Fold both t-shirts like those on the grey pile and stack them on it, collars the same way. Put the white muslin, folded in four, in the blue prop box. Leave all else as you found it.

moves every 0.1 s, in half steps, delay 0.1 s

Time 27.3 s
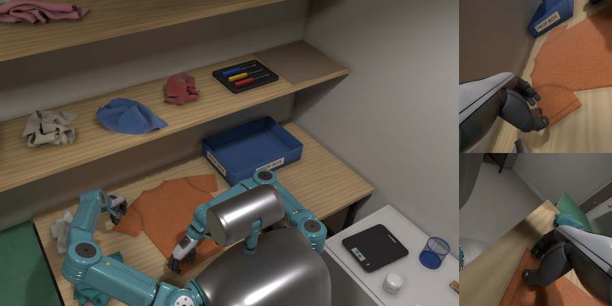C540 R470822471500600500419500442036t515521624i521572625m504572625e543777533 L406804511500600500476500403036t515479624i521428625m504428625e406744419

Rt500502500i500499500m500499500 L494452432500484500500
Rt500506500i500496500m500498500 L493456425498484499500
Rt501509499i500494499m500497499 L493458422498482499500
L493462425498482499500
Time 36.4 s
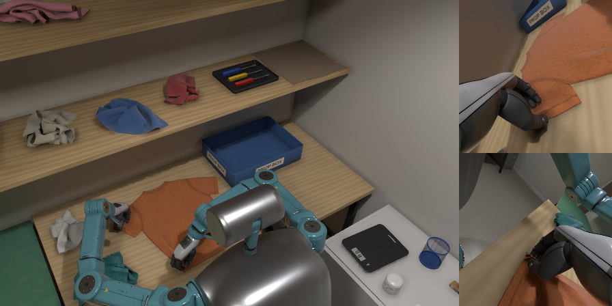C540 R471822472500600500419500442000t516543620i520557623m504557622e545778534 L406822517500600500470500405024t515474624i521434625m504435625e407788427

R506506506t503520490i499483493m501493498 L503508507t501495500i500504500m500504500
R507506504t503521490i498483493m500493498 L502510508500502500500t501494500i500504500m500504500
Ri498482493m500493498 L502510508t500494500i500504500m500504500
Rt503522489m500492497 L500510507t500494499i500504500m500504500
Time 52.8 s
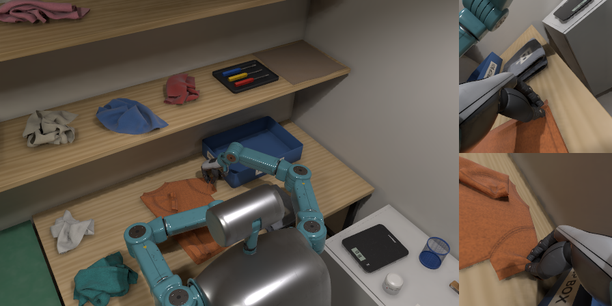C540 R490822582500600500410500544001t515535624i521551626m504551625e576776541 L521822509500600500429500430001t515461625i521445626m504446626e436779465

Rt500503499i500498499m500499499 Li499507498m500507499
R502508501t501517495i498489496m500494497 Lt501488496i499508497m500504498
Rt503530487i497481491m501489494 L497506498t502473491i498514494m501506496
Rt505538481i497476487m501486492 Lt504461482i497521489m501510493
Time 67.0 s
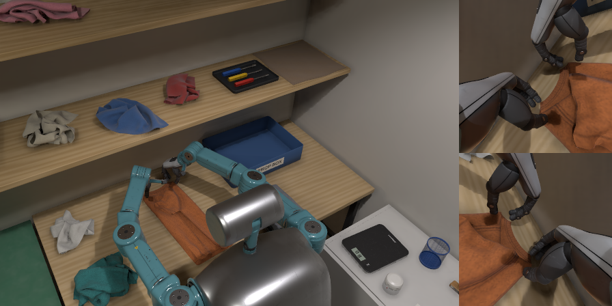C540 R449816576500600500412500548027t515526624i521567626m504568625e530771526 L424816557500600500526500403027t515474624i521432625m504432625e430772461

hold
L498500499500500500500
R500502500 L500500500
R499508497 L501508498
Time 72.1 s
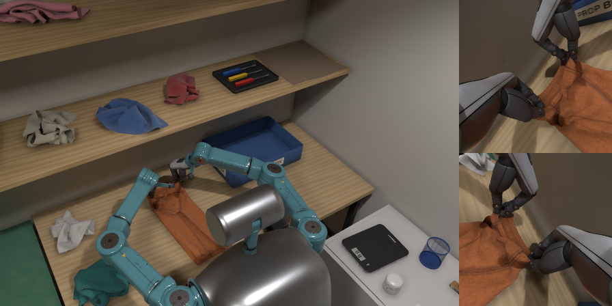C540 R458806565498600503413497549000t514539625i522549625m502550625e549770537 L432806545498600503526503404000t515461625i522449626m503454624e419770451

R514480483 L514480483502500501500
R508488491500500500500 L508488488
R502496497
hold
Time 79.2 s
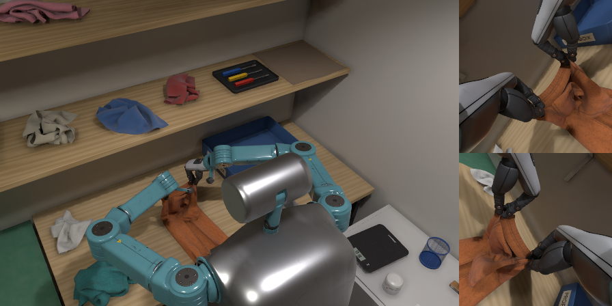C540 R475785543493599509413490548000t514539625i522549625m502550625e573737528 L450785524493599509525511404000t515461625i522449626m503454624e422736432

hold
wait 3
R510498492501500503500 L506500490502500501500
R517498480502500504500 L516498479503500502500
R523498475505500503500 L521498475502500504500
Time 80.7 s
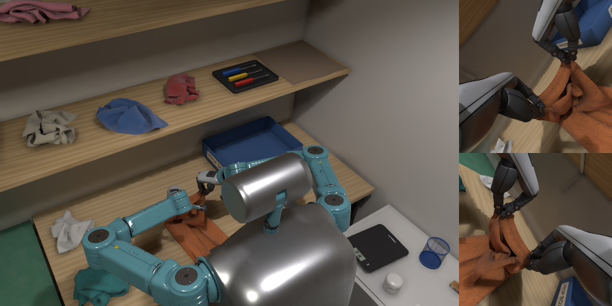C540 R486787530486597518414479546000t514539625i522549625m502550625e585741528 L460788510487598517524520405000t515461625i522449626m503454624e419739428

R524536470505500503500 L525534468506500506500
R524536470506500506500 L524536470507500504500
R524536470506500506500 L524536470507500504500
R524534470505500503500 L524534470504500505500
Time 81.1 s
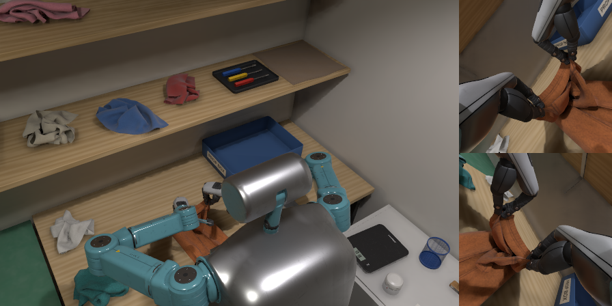C540 R491795524482596522415474545000t514540625i522549625m502550625e589747527 L465795504483596522524526406000t515461625i522449626m503454624e420745427

R523532472505500503500 L524532473504500505500e509524501
R522532473505500503500 L522532473505500503500e509522501
R522532473505500503500 L520532472505500503500
R522532473505500503500 L520532472503500502500
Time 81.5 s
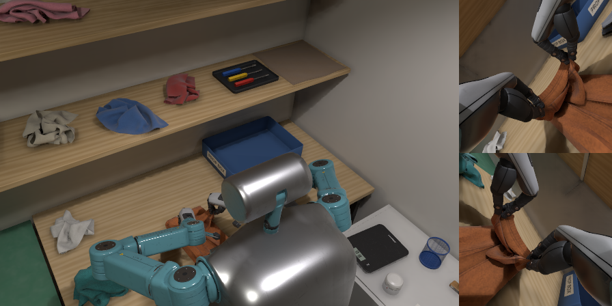C540 R496802518480595525415470544000t514540625i522549625m501550625e593753524 L470802498480595526523530407000t515461625i522449626m503454624e422751426

R521532475 L521530475502500504500
R518532479503500502500e512518489 L519530477502500504500
R516530479503500502500 L517530480505500503500
R516526479503500502500 L515530481
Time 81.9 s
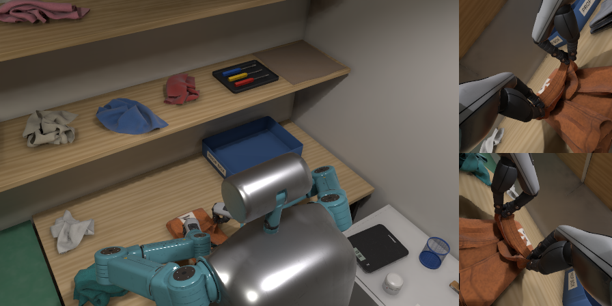C540 R500808513478593528416467543000t514540625i522549625m501550625e596758522 L474808493478593528522533408000t515461625i522449626m503454624e424757426

R515526481502500504500 L515528481503500502500
R512524484502500504500 L514524483
R511522486503500502500 L511520486503500502500
R508514491 L505512492
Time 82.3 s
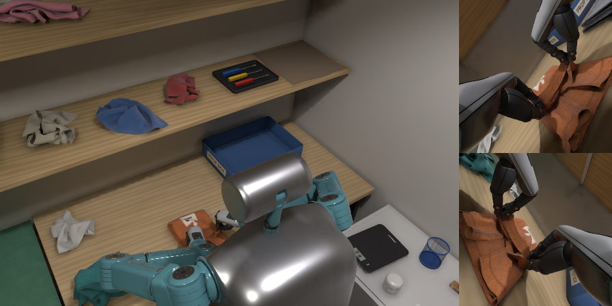C540 R503814509476592530417464542000t514540625i522549625m501550625e599763519 L477814489476592530521535409000t515461625i522449626m503454624e427762425

L502504497
hold
hold
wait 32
R503502495 L502502497e501498506
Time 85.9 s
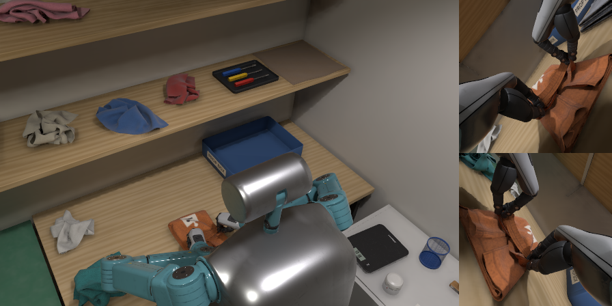C540 R503815509475592531417464542000t514540625i522549625m501550625e599764518 L478815489476592531521536409000t515461625i522449626m503454624e428764424

R506504490503502499500 L505504492
R510504485 L508506488
R511504483503500499500 L506506487503500499500
R510506485503500499500 L506506487
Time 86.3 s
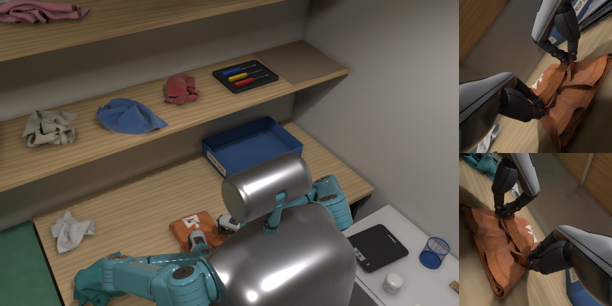C540 R505815506476592532417463542000t514540625i522549625m501550625e599765517 L479816487476592532521537409000t515461625i522449626m503454624e428764425

R508506488 L506504490
R504502493 L504502493
hold
hold
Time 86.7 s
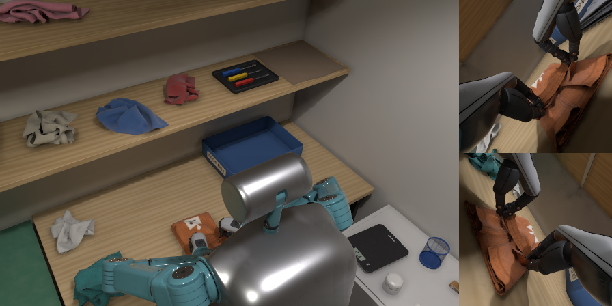C540 R506816504476591533417463542000t514540625i522549625m501550625e600767516 L480816485476592532521537410000t515461625i522449626m503454624e428766424

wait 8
R504502493499502497500t506537481e495496504 L503502495498500499500t505463481i496526486
R508502488496502495500t504526488i498485492m503495496 L506502490498498496500t503474488i497517492m502502497
R509500487494500494500t502504497i499503499m502506499 L509502487496498495500t501496496i499497499m501489500
R509500487493500496500t501488499i500516500m502515500 L509502487495500497500t500511500i498491499m501481502
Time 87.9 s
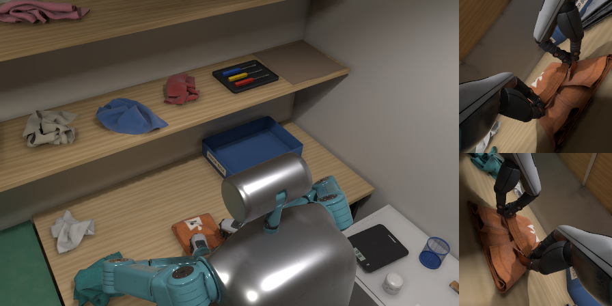C540 R507816503478592531417466543000t514540625i520551626m503552625e599766516 L481816484478592531523536409000t516460625i524448626m503452624e429766424

R509502487493500496500t502485500i501518501m501515501 L509500487493500496500t500515500i499483500m501485501
R508502488495500497500t501485501i501515500m501512501 L508500488493500496500t500515501i499484499m501487501
R508502488495500497500t500494500i500505499m500505500 L509500489493500496500t500507500i499492500m500494500
R508500488493500496500m500501500 L509502489496500495500t500501500i499499500
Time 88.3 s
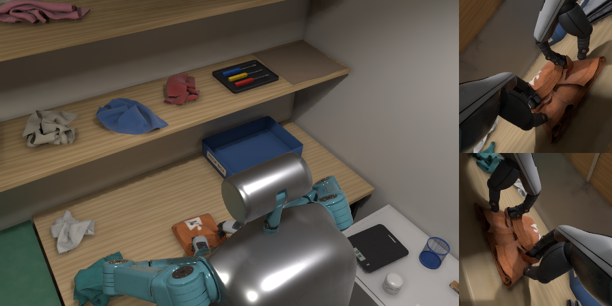C540 R509817500481594528416470544027t515526624i521568625m504568625e600766516 L483817481480594527523531408026t515474624i521432625m505433625e429767423

R508500488493500496500i500499500m500499500 L509502489496500495500e499498502
R509500489494500494500 L508502488493500496500
R509502489494500494500 L508500488493500496500m500501500
R508502488493500496500 L508500488493500496500
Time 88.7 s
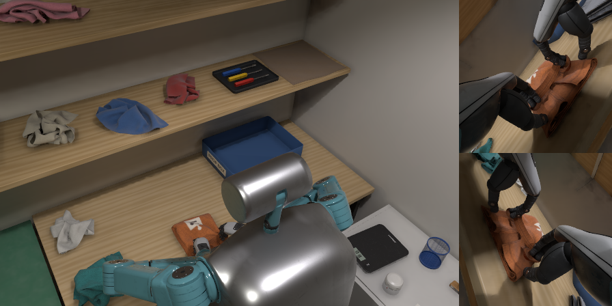C540 R511817497485596523415475546027t515526624i521568625m504568625e600766516 L485817478484596523524527407027t515474624i521432625m504432625e429766423

R509502487493500496500 L508502488493500496500
R508502488493500496500 L508502488493500496500
R508502488493500496500t501504500i500498500m500498500 L508502488493500496500
R506500490495500497500t501508499i500495499m500497499 L506500490495500497500
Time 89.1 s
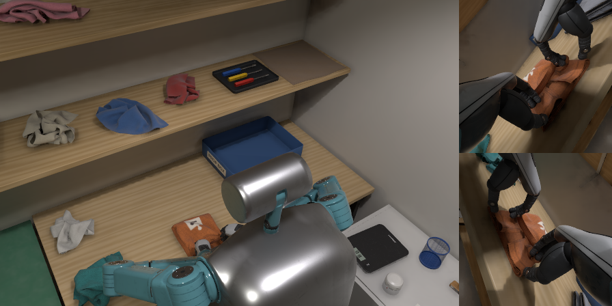C540 R513817494488598518414480547027t515526624i521568625m504568625e600766516 L486817475487597518525521406026t515474624i521432625m504433625e429767423

R506500494m500497499 L504500493497500498500
Rt500504499
Rt499500500m500499500
Rt499498501i500501501
R500498500498500499500t500497501 L500498500
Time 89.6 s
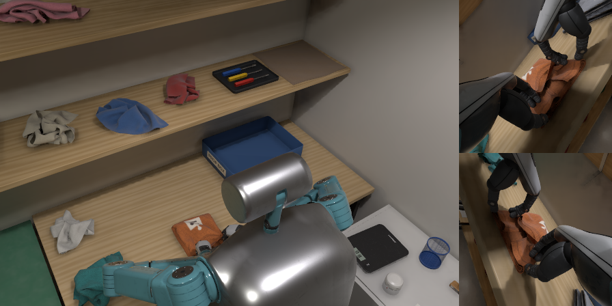C540 R514818493489598517414482547016t515533623i521563624m504564625e601766516 L487817474488598516525519405026t515474624i521432625m504433625e429767422

R504482500493500496500 L497482493495504497500
R510462504488500492500m500499500 L493464488488508492500
R512454508488494490500t500496500i500503500m500503500e508454524 L485454490487512491500e465454492
R513454509489488491500e515446524 L478452493488512492500e459446486
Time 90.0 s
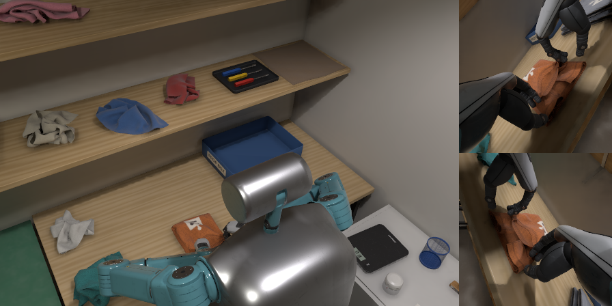C540 R516812493492599511413488548019t515530624i521564625m504564625e601763518 L486813472492599511522513403026t515474624i521432625m504433625e426765421

R514454519493482493500i500503500 L467452496490514494500e458442473
R514456530494476494500 L459454498493516496500e455438459
R511458545494474494500 L448460503492518497500
R508462558494474494500 L438464508492516497500
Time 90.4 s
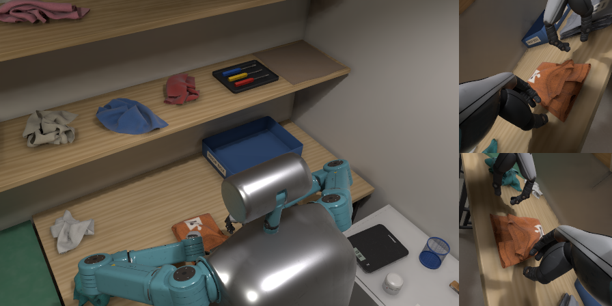C540 R519803498497600505406495534025t515527624i521567625m504567625e607751522 L479803471497600506512506401026t515474624i521432625m504433625e417752416

R504468564493474496500 L431468515495516497500
R502472568495476497500 L427474518495514497500
R501480569497480498500 L429480519495512497500
R501488562498484496500 L438486520497510498500
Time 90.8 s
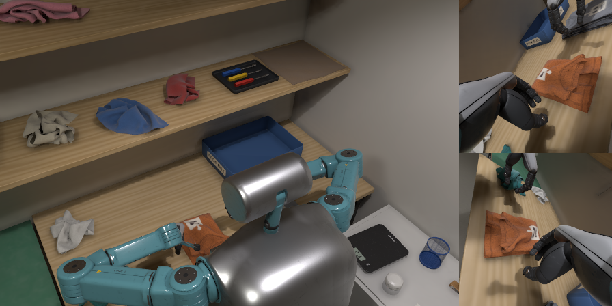C540 R520796512499600501401499517025t515527624i521568625m504567625e614738523 L464796474499600501500501400026t515474624i521432625m504433625e410740403

R500494538498490496500 L461492513498506499500
R500498512498496499500
hold
hold
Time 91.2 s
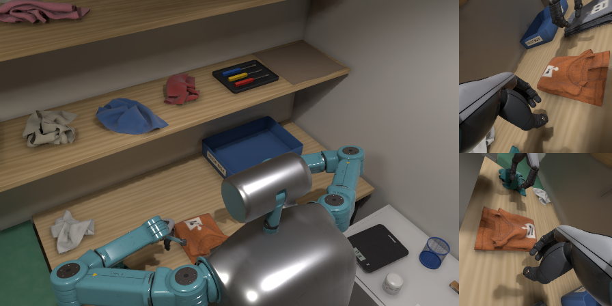C540 R520795518500600500401501511025t515527624i521568625m504567625e615735523 L458795476500600500497500400026t515474624i521432625m504433625e408736397

hold
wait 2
L501502498
hold
hold
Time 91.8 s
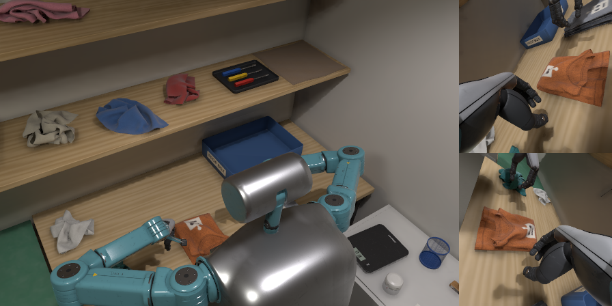C540 R520795518500600500401500511025t515527624i521568625m504567625e615735523 L458795476500600500497500400026t515474624i521432625m504433625e408736397

hold
R495502490500508500500t500493500i500506500m500507500 L512502503500498500500t500506500i500494500m500494500
R490506479500516500500 L525506506500494500500
R487510473500520500500 L532510509500492500500m500495500
R484514469500522500500 L537512509500490500500
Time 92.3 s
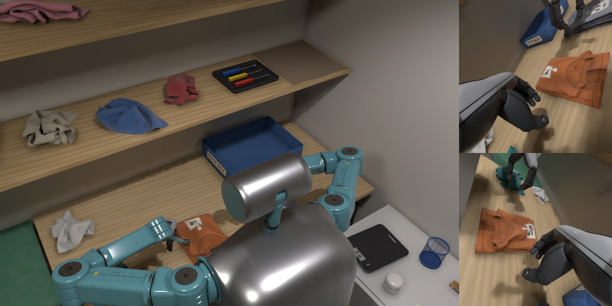C540 R519796516501600500401501516035t515522624i521572625m504572625e613736523 L460796477500600500499500400035t515478624i521428625m504428625e409737400

R483516468502524501500 L540516509500488500500e513518546
R483520468502526501500 L540520509500488500500e517520548
R483524468500528500500 L538524508500488500500
R483528468500530500500e456536505 L536528506500488500500
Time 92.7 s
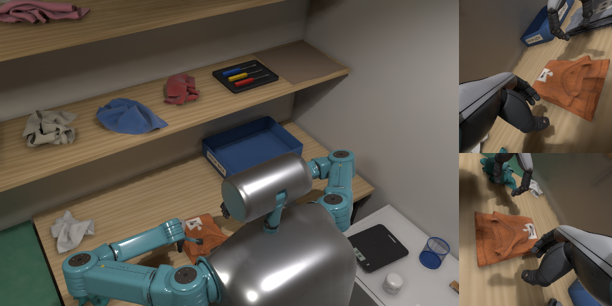C540 R515799509500600500406500533039t515520624i521574625m504574625e607742524 L468799479500600500507500400038t515480624i521426625m504426625e412741410

R484530469500530500500e451536502 L535528508500486500500
R485532471500528500500 L535532508500486500500
R485536471500524500500 L533536507500486500500
R487540473500522500500 L529540507500488500500
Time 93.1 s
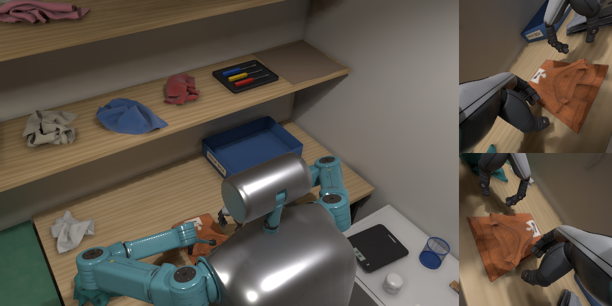C540 R512805503500600500415500553039t515520624i521574625m504574625e597750525 L476805480500600500517500401038t515480624i521426625m504426625e417749418

R490542479500518500500 L521542504500490500500
R493540488502512501500 L512540503502490501500
R498536496502506501500 L506538502
R500530500500502500500 L500532500e506512499
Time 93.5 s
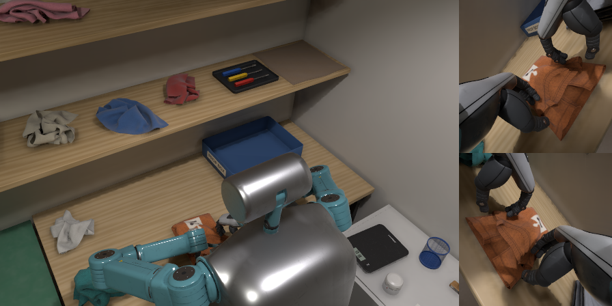C540 R509814499500600500423500564039t515520624i521574625m504574625e591759522 L481814482500600500525500403038t515480624i521426625m504426625e422757423

R500518500 L500520500
R500508500
hold
hold
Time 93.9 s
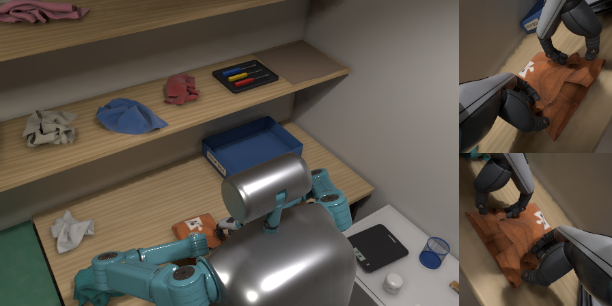C540 R509818499500600500424500565039t515520624i521574625m504574625e591761521 L481819482500600500526500403038t515480624i521426625m504427625e423759423

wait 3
L498498499
hold
hold
Rm500500501
hold
Rt500504500i500496500m500496500 Lt500495500i500505500m500504500
Rm500495500
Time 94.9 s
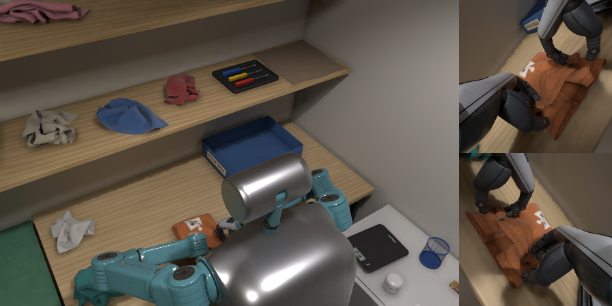C540 R509818499500600500424500565039t515520624i521574625m504574625e591761521 L481818481500600500526500403038t515480624i521426625m504427625e423758422

Ri500495500m500495500 Lt500495500i500505500m500504500
Rt500503500i500495500m500495500 Lt500496500i500505500m500504500
Ri500495500m500495500 Lt500496500i500505500m500504500
Rt500503500i500495500m500495500 Lt500496500i500505500m500504500
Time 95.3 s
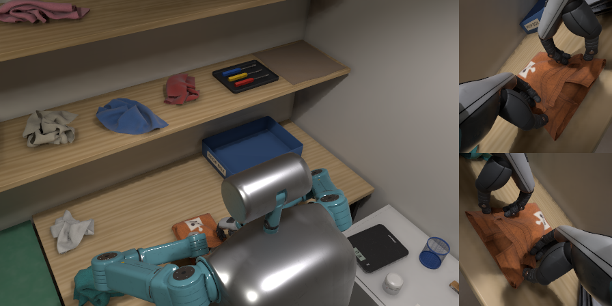C540 R509818499500600500424500565029t515524624i521568625m504568625e591761521 L481818481500600500526500403027t515474624i521433625m504431625e423758422

Rt500503500i500495500m500495500 Lt500496500i500505500m500505500
Ri500495500m500495500 Lt500496500i500505500m500505500
Rt500503501i500495500m500495500 Lt500496500i500506500m500505500
Rt500503501i500495500m500495500 Lt500496500i500506500m500505500
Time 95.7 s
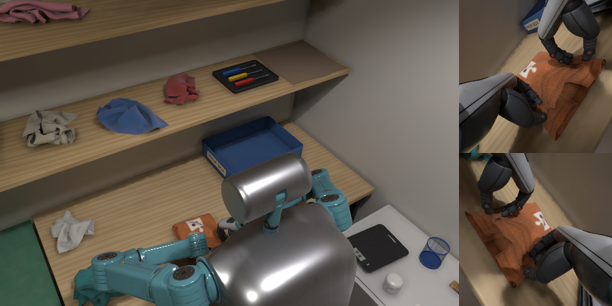C540 R509818499500600500424500565020t515527624i521562626m504562626e591761521 L481818481500600500526500403016t516469624i521439626m504437625e423758422

Rt500504500i500494500m500494500 Lt499496500i500506500m500505500
Rt500506500i500494500m500494500 Lt499496500i500506500m500505500
Rt499506500i500494500m500494500 Lt500496500i500506499m500505500
Rt499506500i500493500m500494500 Lt500495500i500507499m500505500
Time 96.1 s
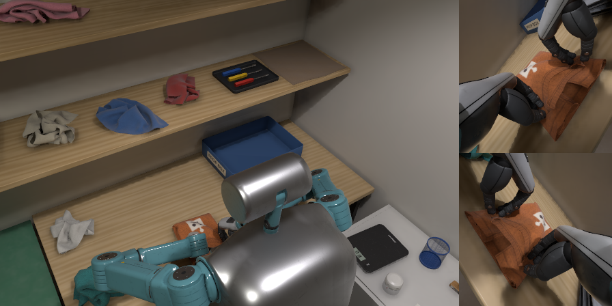C540 R509818499500600500424500565009t516531625i521556626m504555626e591761521 L481818481500600500526500403005t515464624i521446626m504444625e423758422

Rt500506500i500493499m500494500 Lt500495500i500506499m500505500
Rt500507499i499493498m500495499 Lt500495500m500505500
Rt500508499 Lt500494500m500505500
Ri499497499 Lt500492499m500504500
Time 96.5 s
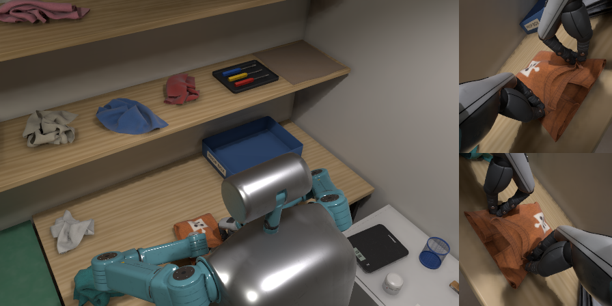C540 R509818499500600500424500565000t515536625i522551626m504549626e591761521 L481818481500600500526500403000t515461625i521451625m504450625e423758422

Rt501517494i499489495m500495497 Lt501492499i500501500m500501500
Rt503529487i498480491m501490495 Lt502483494i499510496m500505497
Rt505537480i496473486m502488493 Lt504471487i497519491m501510494
Rt505536481 Lt505461480i496525486m502513492
